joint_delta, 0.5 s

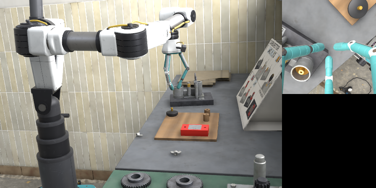R joints 92 20 -80 84 -95 99 59, 556 25 101, 0 0 -100, -100 -7 0, 21, tips 0 -17 199, 14 9 199, -15 9 200. Torso joints 274. Base. Camera 555 -1408 468, -10 96 -26, 99 8 -7

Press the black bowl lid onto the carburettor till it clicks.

R475646510614505489467501t500500500i500500500m500500500 B500500500
